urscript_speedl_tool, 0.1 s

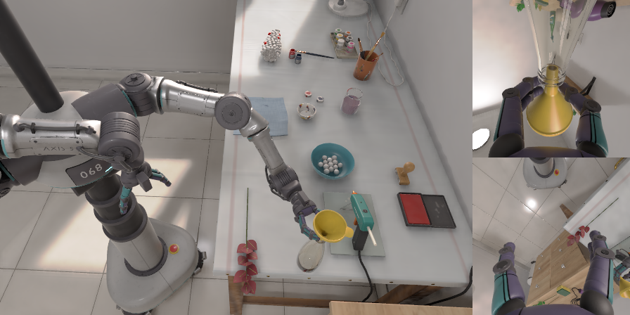R -179 546 319, 0 100 0, 74 0 67, 83, tips 0 -50 96, 8 49 97, -8 49 97. L 196 675 295, 41 -12 -91, 91 -1 41, 17, tips 0 15 96, 8 -14 97, -8 -14 97. Camera 869, 0 80 60, 100 0 0

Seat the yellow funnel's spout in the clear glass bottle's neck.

speedl(in_tool([0.000, 0.000, 0.000, 0.00, 0.00, 0.00]), a=5) # right
rq_move(0) # right
set_thumb([0.000, 0.000, 0.000]) # right
set_index([0.000, 0.000, 0.000]) # right
set_middle([0.000, 0.000, 0.000]) # right
speedl(in_tool([0.005, 0.001, 0.000, 0.00, 0.00, 0.00]), a=5) # left
rq_move(149) # left
set_thumb([0.000, 0.031, 0.001]) # left
set_index([0.000, -0.050, 0.000]) # left
set_middle([0.000, -0.031, 0.000]) # left
